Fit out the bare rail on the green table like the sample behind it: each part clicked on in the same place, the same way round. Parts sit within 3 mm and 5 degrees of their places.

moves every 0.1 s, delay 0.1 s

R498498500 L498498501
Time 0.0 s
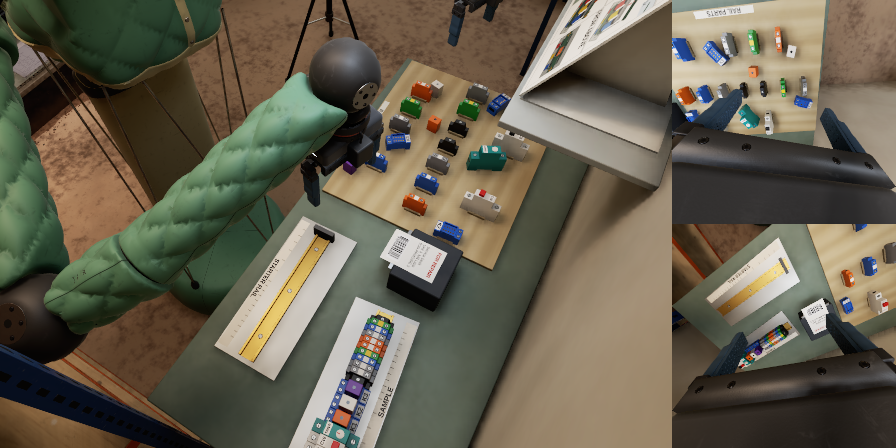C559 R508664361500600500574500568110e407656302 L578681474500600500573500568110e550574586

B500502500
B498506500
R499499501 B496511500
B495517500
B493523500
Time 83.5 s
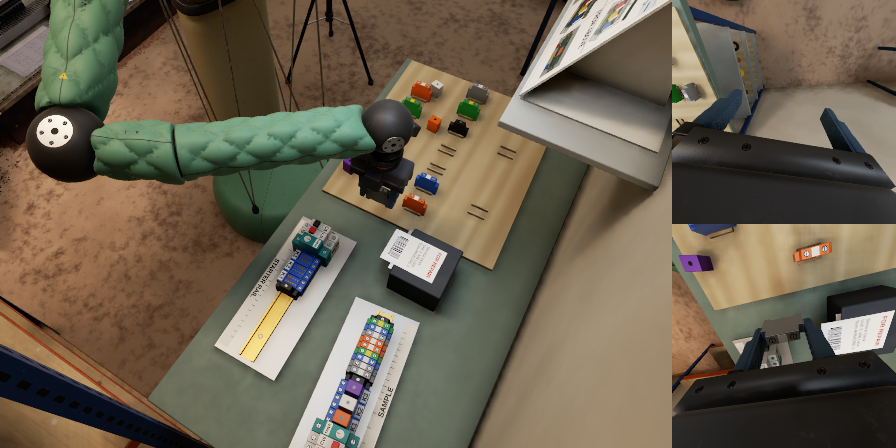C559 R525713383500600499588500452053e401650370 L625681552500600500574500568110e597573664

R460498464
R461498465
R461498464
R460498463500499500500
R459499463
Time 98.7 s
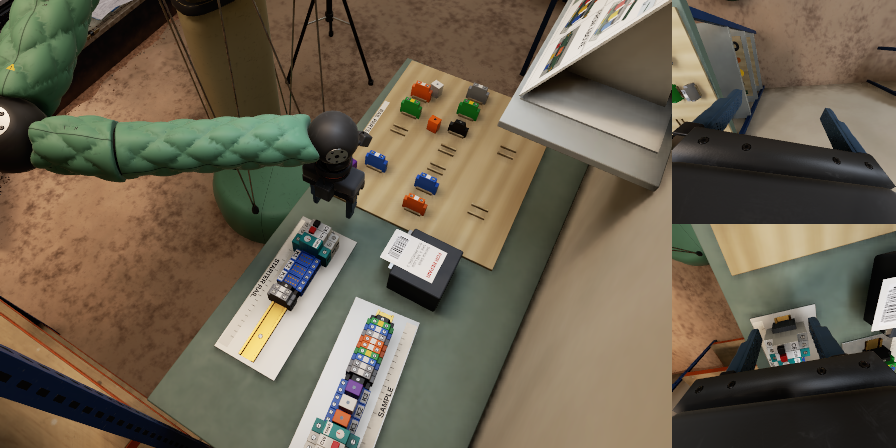C559 R506718385500600500588500452066e380648372 L625681552500600500574500568110e597574664

R525499544
R526498545
R525498544500500500503
R525499544
R522501540
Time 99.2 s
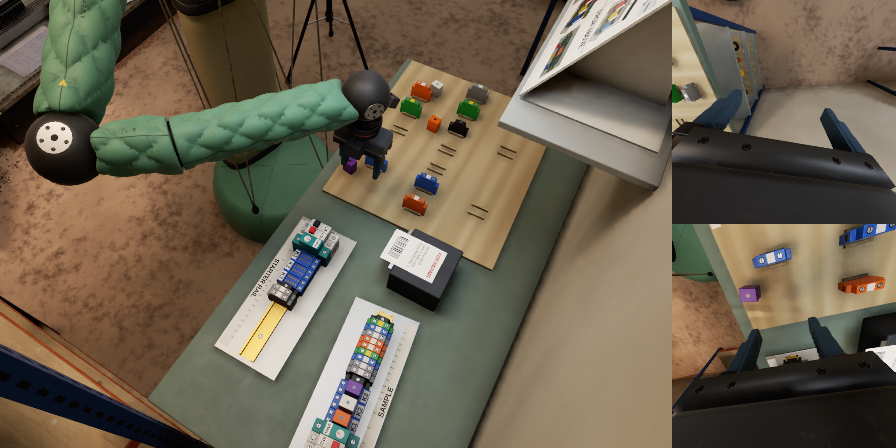C559 R521717411500600500588500452069e403658372 L625681552500600500574500568110e597574664

R518507533
R511511522
R504508511
R500502503
R499498500500501499500
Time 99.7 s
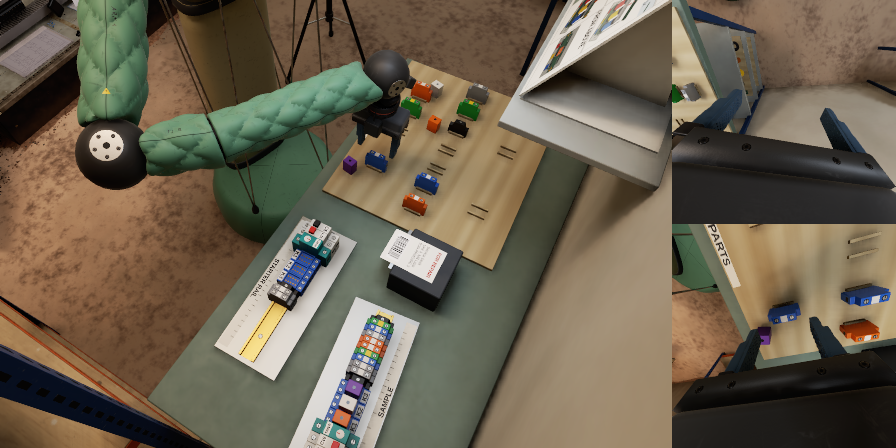C559 R528721424500600500588500452069e412663374 L625681552499600500574500568110e597573664

R499498500
hold
R499501500
R499508499
R499517499
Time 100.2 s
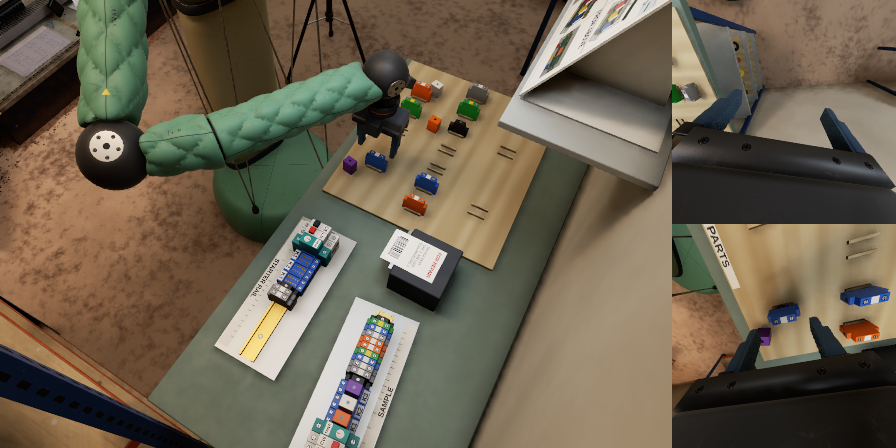C559 R529722424500600500587500451069e412663375 L625681552500600500574500568110e597574664

R498523499
R498525499
R498520500
R499514500
R499507500
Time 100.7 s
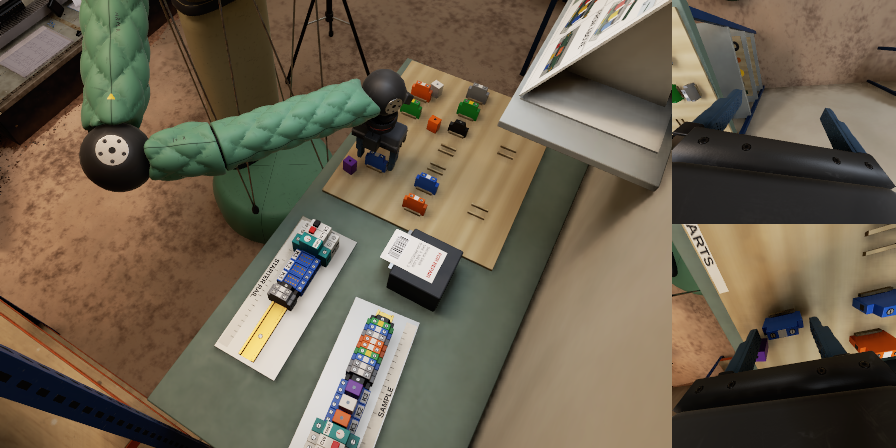C559 R528733423500600500587500451069e411667377 L625681552500600500574500568110e597574664

R499502500
hold
R498499500500499500476
hold
hold
